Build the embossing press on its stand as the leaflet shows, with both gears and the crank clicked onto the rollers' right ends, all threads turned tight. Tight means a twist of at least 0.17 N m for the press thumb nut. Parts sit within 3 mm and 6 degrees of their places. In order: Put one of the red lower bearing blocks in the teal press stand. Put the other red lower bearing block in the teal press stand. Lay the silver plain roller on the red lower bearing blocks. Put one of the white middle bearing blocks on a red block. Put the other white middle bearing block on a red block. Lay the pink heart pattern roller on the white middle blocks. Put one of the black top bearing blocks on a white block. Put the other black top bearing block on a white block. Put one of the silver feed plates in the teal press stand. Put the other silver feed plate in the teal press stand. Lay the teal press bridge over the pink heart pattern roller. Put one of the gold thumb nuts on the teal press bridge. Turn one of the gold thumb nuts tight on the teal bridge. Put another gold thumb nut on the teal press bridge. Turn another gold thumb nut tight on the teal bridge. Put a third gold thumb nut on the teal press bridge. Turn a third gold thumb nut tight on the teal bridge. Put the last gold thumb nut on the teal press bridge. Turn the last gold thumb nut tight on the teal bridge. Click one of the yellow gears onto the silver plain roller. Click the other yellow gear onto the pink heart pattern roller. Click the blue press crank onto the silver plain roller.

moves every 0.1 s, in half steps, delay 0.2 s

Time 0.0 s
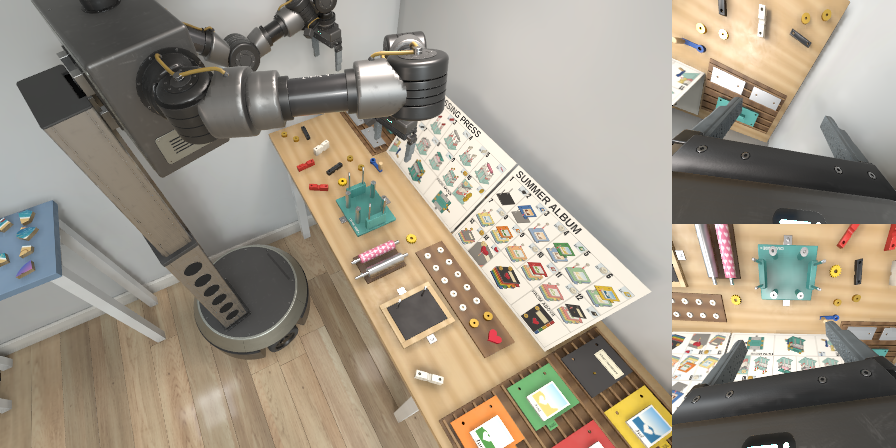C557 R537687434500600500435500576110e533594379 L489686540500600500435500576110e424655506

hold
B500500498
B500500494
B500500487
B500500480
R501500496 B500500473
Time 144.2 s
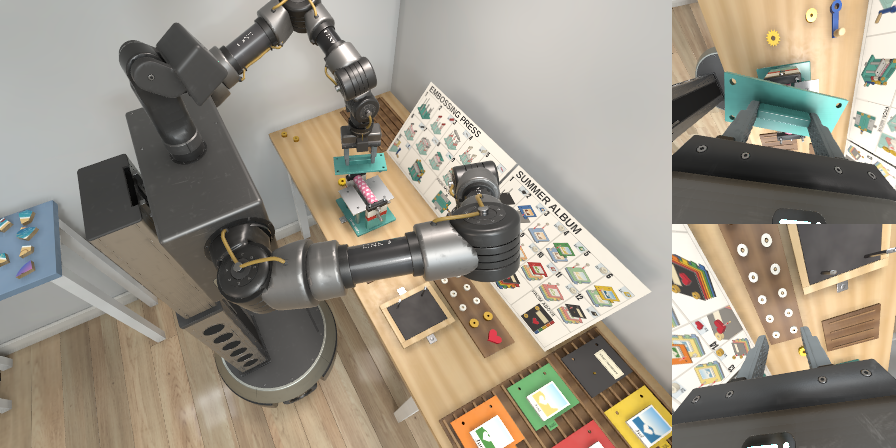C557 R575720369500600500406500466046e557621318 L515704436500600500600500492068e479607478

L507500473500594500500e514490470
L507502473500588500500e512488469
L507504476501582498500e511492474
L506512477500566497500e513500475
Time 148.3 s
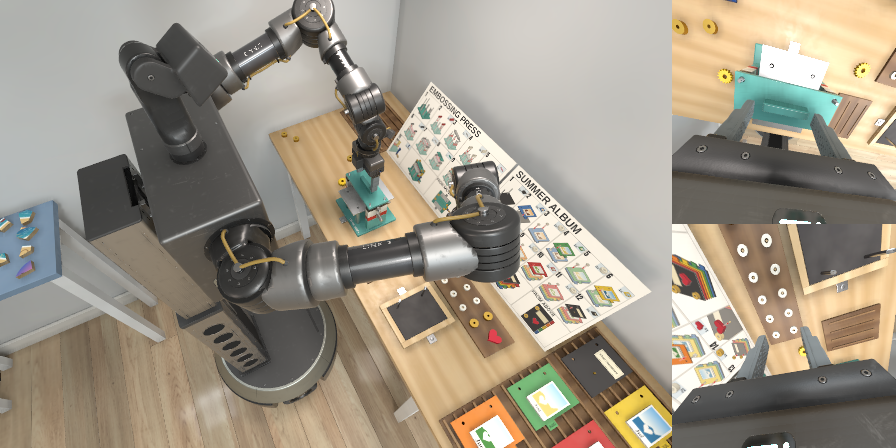C557 R575720369500600500406500466046e557621318 L519713431500600500547500412080e484609470

L498510631500438500500e452516581
L497530633500434500500e456530576
L497550625500434500500
L497564615500434500500e465572566
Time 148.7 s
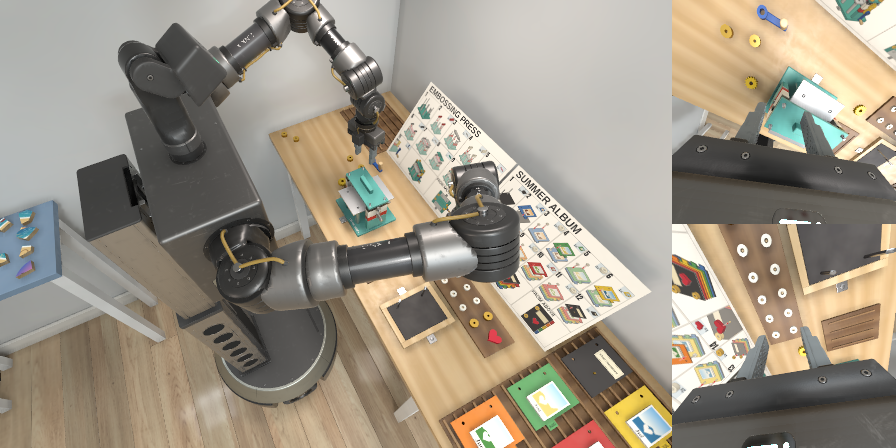C557 R575720369500600500406500466046e557621318 L519713455500600499577499436041e475611485

L498582599500436500500e475586553
L498592582502440501500
L500588556502454501500
L500578532501468498500
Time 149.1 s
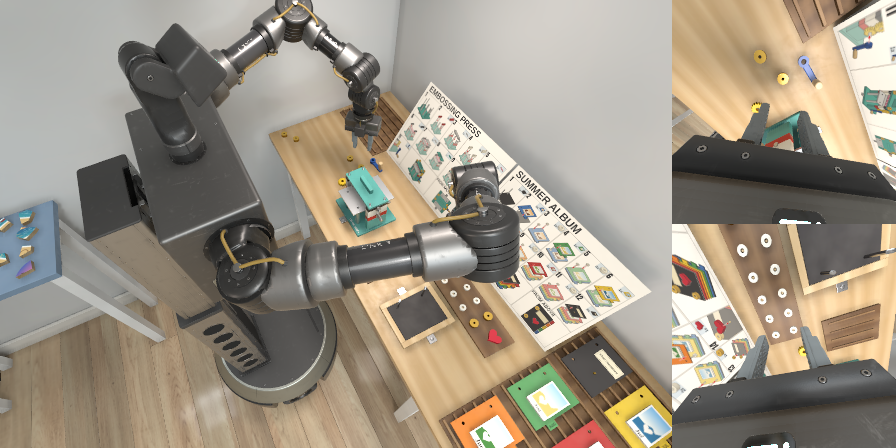C557 R575720369500600500406500466046e557621318 L518729476500600499597500477041e470626496

L499556512501484498500
L499536502
L500516500500498500500
hold
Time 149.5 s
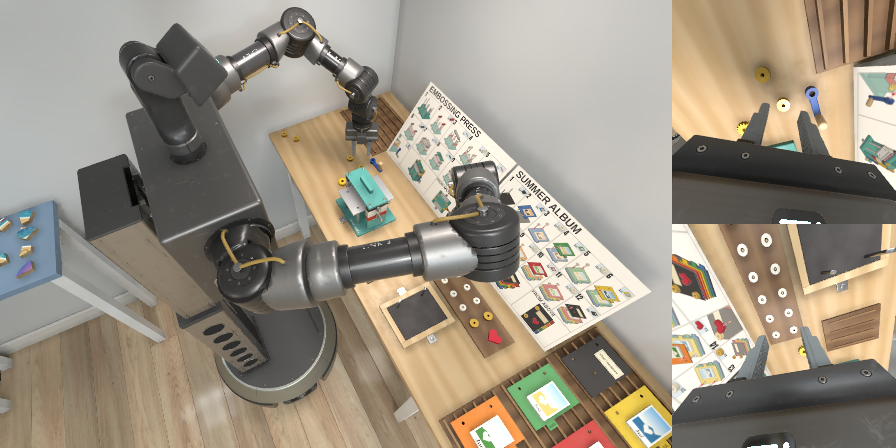C557 R575720369500600500406500466046e557621318 L518741481500600499600500492041e470637497

hold
hold
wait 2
L501508496
L500520493
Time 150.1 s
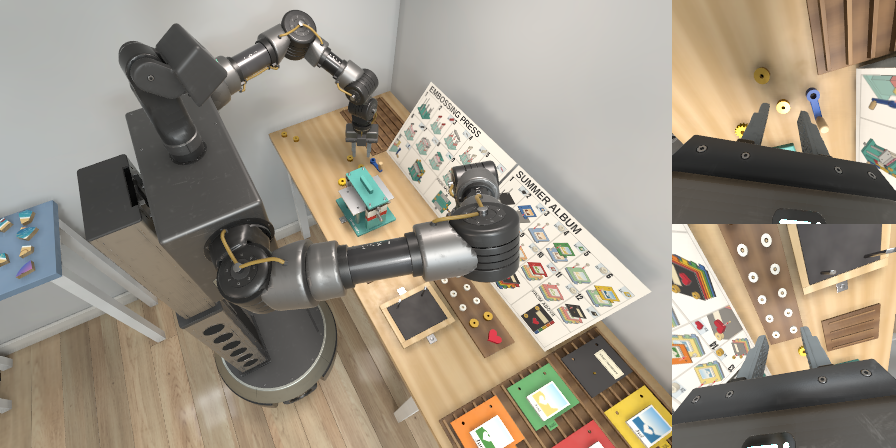C557 R575720369500600500406500466046e557621318 L518742481500600499600500492041e470637497

L500536483
L502544477
L501548481
L500542493
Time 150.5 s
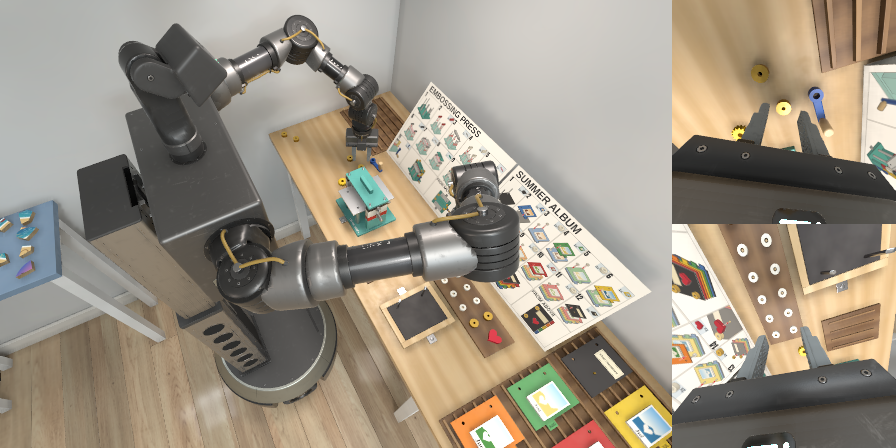C557 R575720369500600500406500466046e557621318 L518748478500600499600500492041e472642495

L498532499
L500518500
L500510500
hold
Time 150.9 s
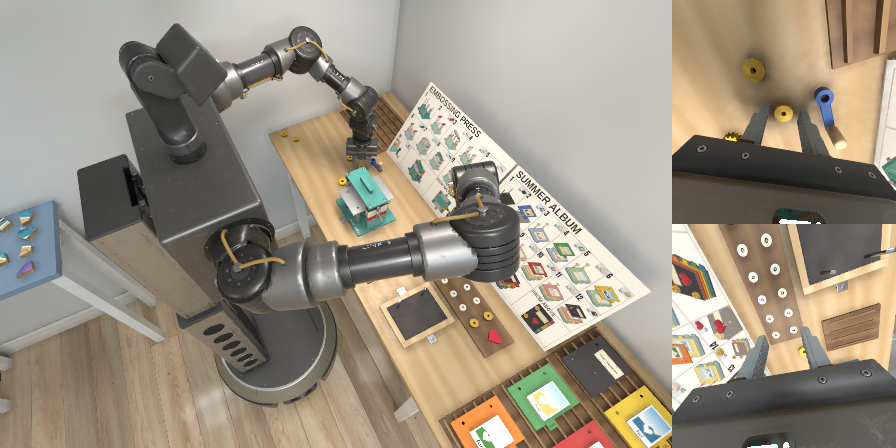C557 R575720369500600500406500466046e557621318 L518755477500600499600500492041e473647493

hold
L500498500501500498460
hold
L500500500500500500500
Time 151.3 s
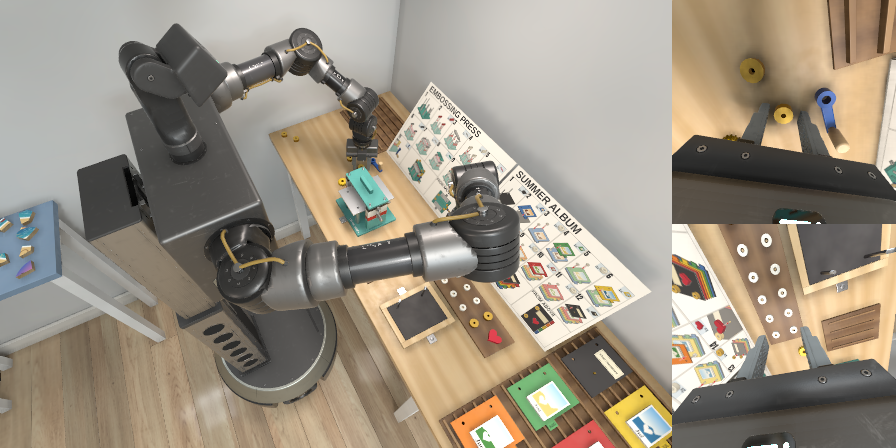C557 R575720369500600500406500466046e557621318 L518756477500600499600500492041e473647493

hold
L498500499
hold
hold
hold
